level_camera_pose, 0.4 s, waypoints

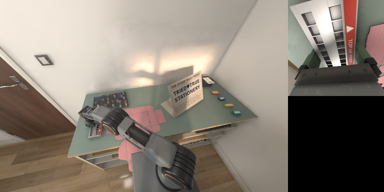R -390 731 382, -1 100 5, 98 0 20, 92. Base. Head -11 46. Camera 746, 0 72 70, 100 0 0
R402683345499600505598500520092 B500500500 E500500

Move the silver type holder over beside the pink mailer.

R403678345499600505598500520094
